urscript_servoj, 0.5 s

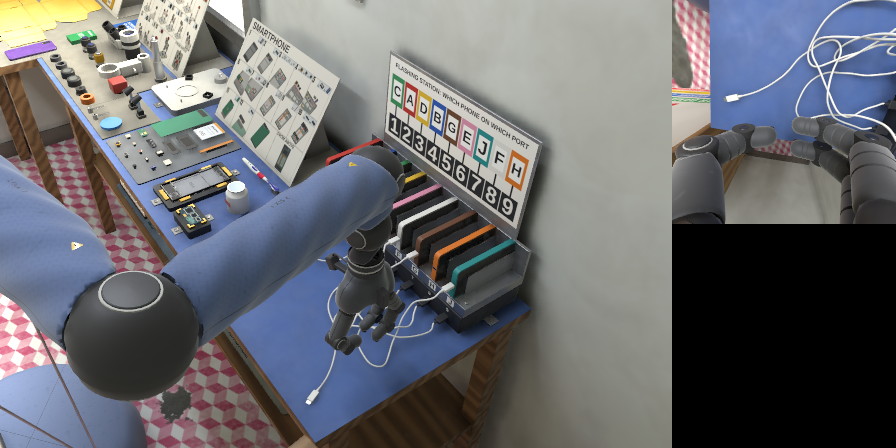R joints 92 82 -102 106 -81 -4 107, 582 -664 101, 1 -3 -100, 99 10 0, 16, tips 0 -20 158, 15 18 160, -15 19 160. Torso joints 703. Base. Camera 107 -1206 1001, 45 60 -66, 81 -59 1
servoj([1.6134, 1.4390, -1.7821, 1.8478, -1.4117, -0.0764, 1.8721])
rq_move(228)
set_thumb([0.000, -0.020, 0.158])
set_index([0.015, 0.018, 0.160])
set_middle([-0.015, 0.019, 0.160])
set_torso([0.703])
set_base([0.000, 0.000, 0.0000])

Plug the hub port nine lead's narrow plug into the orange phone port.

servoj([1.5287, 1.5113, -1.7649, 1.9336, -1.3750, -0.1076, 2.5791])
set_index([0.015, 0.019, 0.159])
set_middle([-0.015, 0.018, 0.160])
set_base([0.000, 0.000, 0.0003])
